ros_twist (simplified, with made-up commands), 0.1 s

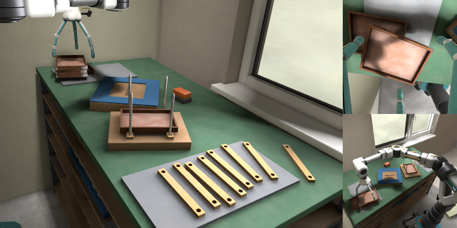R 645 -260 919, 1 0 -100, -100 -6 -1, 175, tips 0 -95 200, 82 47 199, -82 47 199. Base. Camera -722 -491 1290, 88 -16 -44, -14 -99 8

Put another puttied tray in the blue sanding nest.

twist: {linear: {x: 0.057, y: 0.055, z: 0.055}, angular: {x: 0.01, y: 0.01, z: 0.26}}
gripper: {position: 0.175}
thumb: {thumb_x: 0.000, thumb_y: 0.000, thumb_z: 0.000}
index: {index_x: 0.000, index_y: 0.000, index_z: 0.000}
middle: {middle_x: 0.000, middle_y: 0.000, middle_z: 0.000}
cmd_vel: {linear: {x: 0.000, y: 0.000}, angular: {z: 0.00}}
